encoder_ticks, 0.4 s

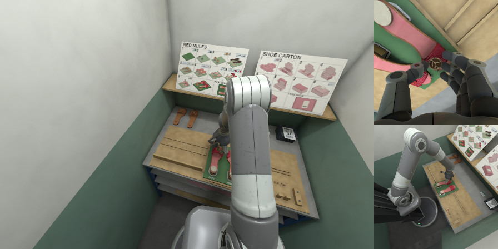R joints -14 42 -13 109 8 33 -50, 585 30 898, 4 -1 -100, 85 52 3, 31, tips 0 -30 176, 30 23 178, 0 24 178, -30 23 178. Torso joints 843. Base. Camera 19 169 1712, 67 10 -73, 15 -99 0
1887,2522,1901,3289,2142,2423,1484,31,0,-30,176,30,23,178,0,24,178,-30,23,178,843,0,0,2048

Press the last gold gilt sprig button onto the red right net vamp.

1898,2473,1890,3322,2125,2445,1472,26,0,-25,174,30,23,178,0,22,177,-30,22,177,843,0,0,2048
